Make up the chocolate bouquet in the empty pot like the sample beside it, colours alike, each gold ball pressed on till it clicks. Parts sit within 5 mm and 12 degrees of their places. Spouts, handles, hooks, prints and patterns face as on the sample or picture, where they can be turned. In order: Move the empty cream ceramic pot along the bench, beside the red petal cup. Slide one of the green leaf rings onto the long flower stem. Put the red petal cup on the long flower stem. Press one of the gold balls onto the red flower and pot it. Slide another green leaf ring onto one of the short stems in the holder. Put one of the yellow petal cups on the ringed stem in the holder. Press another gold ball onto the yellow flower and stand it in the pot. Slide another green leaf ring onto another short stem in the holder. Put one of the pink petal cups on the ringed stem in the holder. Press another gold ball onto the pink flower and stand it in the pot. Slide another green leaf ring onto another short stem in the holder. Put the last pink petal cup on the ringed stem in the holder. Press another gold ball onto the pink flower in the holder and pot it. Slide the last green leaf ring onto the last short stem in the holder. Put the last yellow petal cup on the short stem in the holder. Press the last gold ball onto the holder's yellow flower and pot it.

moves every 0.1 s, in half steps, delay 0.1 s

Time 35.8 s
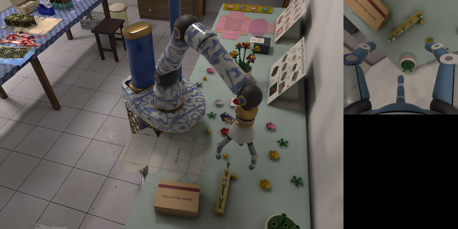C544 R547693393495599487599506509113t500434647i556532647m444532647e507607466

R578558452480490506500t500507500i491495500m509495500
R577560451481490504500t500507500i491494500m509494500
R577562451481488504500t500508500i490494500m510494500
R576564453481488504500t500508500i490494500m510494500
R573566454481490504500t500508500i490494500m510494500
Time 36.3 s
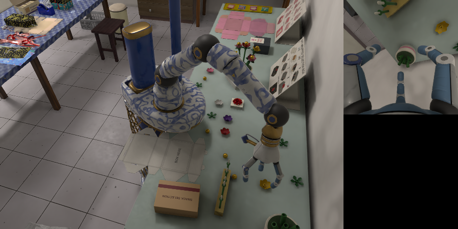C544 R568709379491595470597515518085t500445647i542524647m458524647e524622456

R573568454482490505500t500508500i489494500m511494500
R570570457482490505500t500511500i489494500m511494500
R564566460483490503500t500512499i489494499m511494499
R546550470487492501500t500513499i490494499m510494499
R529532478491496500500t500513500i495497500m505497500
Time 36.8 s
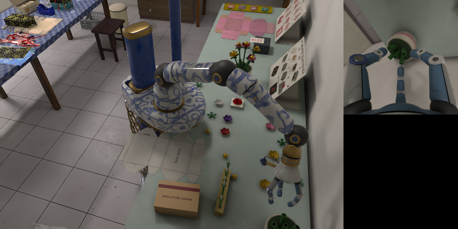C544 R586727367489589456594523524051t500460647i526515647m474515647e539644450

R514516489t500512500i496498500m504498500
Rt500503500
R500498500498498499500t500506497i489493495m512493495
Rt500502500i499499500m501499500
Rt500503499i496498498m504498498
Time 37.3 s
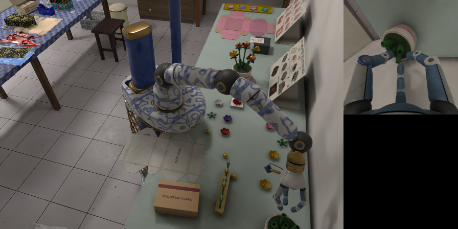C544 R590731364489587453594525524032t500473646i519511646m481511646e542651449

Rt500511496i488493494m512493494
R500502500t500502501i503502502m496502502
R497510497t500502500i498499500m502499500
R495520491500498500500t500496503i509505504m491505504
R493526486502496501500
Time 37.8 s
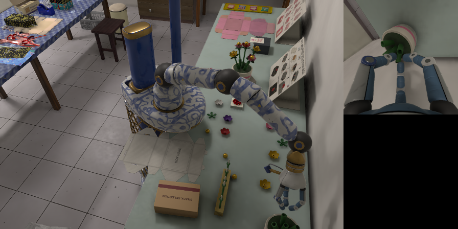C544 R590732363490587452594525525017t500481645i513507645m487508645e542651449

R493528486502496501500
R493528486i503502501m497502501
R497524488
R498520490
R500516491
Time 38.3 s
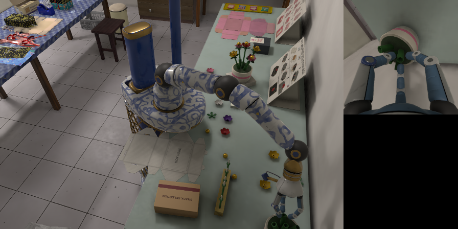C544 R588739360491588453593525527027t500478647i519511647m481511647e542657446

hold
R499502497
hold
Rt500503500i497498500m503498500
Rt500505500i496497500m505497500
Rt500505500i495497500
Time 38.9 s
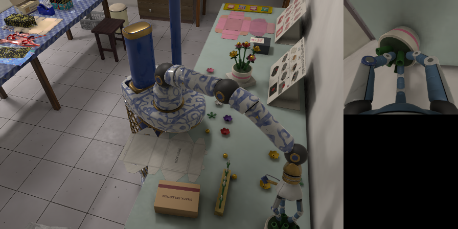C544 R588741359491588453593525527027t500479647i519511647m481511647e542659445

Rt500505500i495497500m505497500
Rt500505500i495497500m505497500
Rt500500499i495497500m501499500
Rt500505498i495497497m506496497
Rt500514493i484491490m517490489
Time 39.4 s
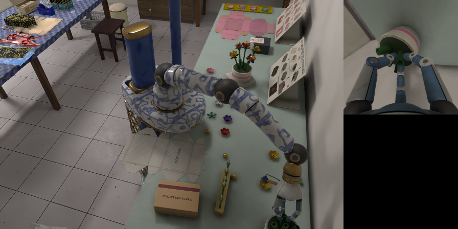C544 R588741359491588453593525527015t500484647i512507647m486508647e542659445

Rt500519490i479489485m522487485
Rt500517491i480489487
Ri481489487
R500490500
R500480500
R499470502t500518491i480488486m522486485
R497462507t500520489i477487483m524484482
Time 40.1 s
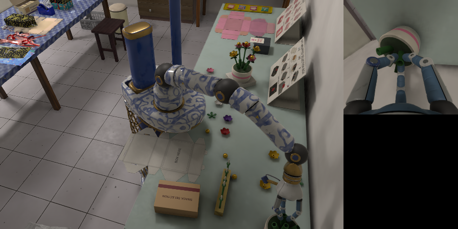C544 R588740358490588453593525527012t500486646i511506646m488508647e542659445

R492454512t500522487i475486481m526483480
R491444516t500523486i474485480m527482478
R492448514
R493460510m528481478
R496476505
